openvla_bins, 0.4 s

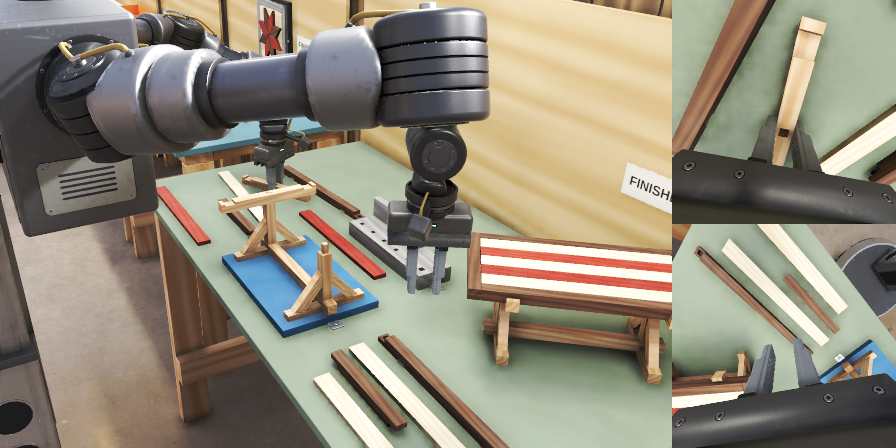R 125 85 939, -1 89 46, -100 -4 5, 24. L -157 -98 1712, -1 89 46, -54 38 -75, 19. Base. Camera 714, 1 -89 -46

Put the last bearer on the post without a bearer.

128 128 128 128 128 128 55 130 109 112 128 124 128 0 128 128 128
